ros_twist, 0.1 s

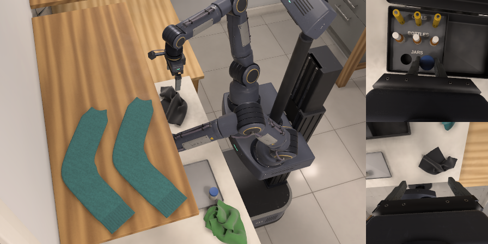R 410 -176 287, 0 0 -100, 0 -100 0, 110. L 608 139 85, 41 0 -91, 0 -100 0, 35. Base. Camera 724 825 1466, -20 -54 -82, -95 30 3

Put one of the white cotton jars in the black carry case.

right_twist: {linear: {x: 0.000, y: 0.000, z: 0.000}, angular: {x: 0.00, y: 0.00, z: 0.00}}
right_gripper: {position: 0.110}
left_twist: {linear: {x: -0.005, y: -0.001, z: -0.024}, angular: {x: 0.00, y: 0.00, z: 0.00}}
left_gripper: {position: 0.000}
cmd_vel: {linear: {x: 0.000, y: 0.000}, angular: {z: 0.00}}
